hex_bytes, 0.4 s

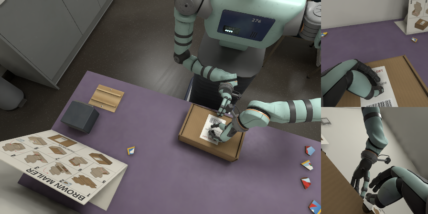R 207 743 292, -43 30 -85, -7 -95 -30, 12, tips 13 28 103, 18 52 105, 4 52 105. L 170 752 228, -46 74 48, 24 -42 88, 9, tips 12 -28 104, 18 -51 105, 3 -47 104. Base. Camera 850, -5 91 41, 100 6 0

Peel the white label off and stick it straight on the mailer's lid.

800803805800800800D717FF7D08138008008008008008008007FA801800800800BAD8008008008008008008017DC805800800800
